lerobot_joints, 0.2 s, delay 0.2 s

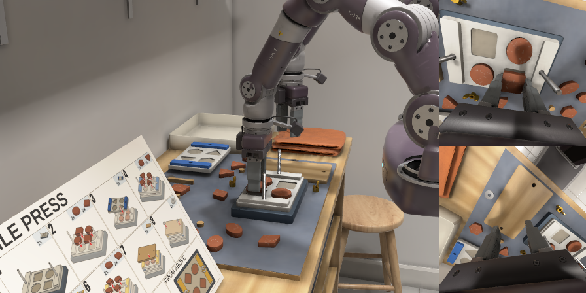R joints 2 14 20 112 0 34 -49, 398 -202 133, 1 0 -100, -72 70 0, 50. L joints -23 30 21 97 0 32 24, 428 31 70, 1 0 -100, 0 100 0, 41. Torso joints 671. Base. Camera 151 1191 548, 29 -91 -31, -95 -30 -1
{"right_j1.pos": 2.3, "right_j2.pos": 13.8, "right_j3.pos": 19.8, "right_j4.pos": 112.2, "right_j5.pos": 0.3, "right_j6.pos": 33.6, "right_j7.pos": -48.5, "right_grip.pos": 53, "left_j1.pos": -23.4, "left_j2.pos": 30.0, "left_j3.pos": 20.9, "left_j4.pos": 97.1, "left_j5.pos": -0.5, "left_j6.pos": 31.7, "left_j7.pos": 23.9, "left_grip.pos": 44, "t1.pos": 671.2, "forward.pos": 0.0, "left.pos": 0.0, "turn_left.pos": 0.0}

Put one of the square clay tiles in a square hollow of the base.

{"right_j1.pos": 2.3, "right_j2.pos": 13.8, "right_j3.pos": 19.8, "right_j4.pos": 112.3, "right_j5.pos": 0.3, "right_j6.pos": 33.6, "right_j7.pos": -48.5, "right_grip.pos": 53, "left_j1.pos": -23.0, "left_j2.pos": 31.3, "left_j3.pos": 21.7, "left_j4.pos": 96.7, "left_j5.pos": 0.2, "left_j6.pos": 29.8, "left_j7.pos": 22.9, "left_grip.pos": 41, "t1.pos": 671.2, "forward.pos": 0.1, "left.pos": 0.0, "turn_left.pos": 0.0}
